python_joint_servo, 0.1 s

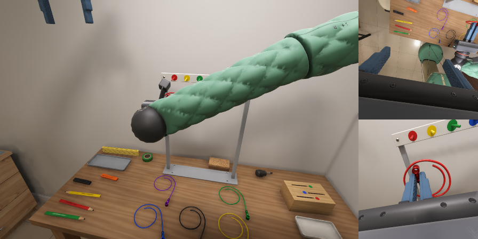R joints 120 9 -109 122 -150 97 117, 691 171 439, 99 5 -10, 5 -100 0, 8. L joints -6 134 31 98 137 -99 28, 602 415 690, 0 0 -100, 0 -100 0, 110. Torso joints 621. Camera 152 23 650, 88 18 -45, 20 -98 0
right.servo_j([2.099, 0.159, -1.902, 2.127, -2.624, 1.689, 2.045])
right.gripper.move(0.008)
left.servo_j([-0.111, 2.347, 0.535, 1.719, 2.396, -1.728, 0.484])
left.gripper.move(0.110)
torso.move(0.621)

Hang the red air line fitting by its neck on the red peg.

right.servo_j([2.205, 0.108, -1.976, 2.089, -2.600, 1.688, 2.120])
right.gripper.move(0.000)
left.servo_j([-0.110, 2.348, 0.536, 1.718, 2.397, -1.729, 0.484])
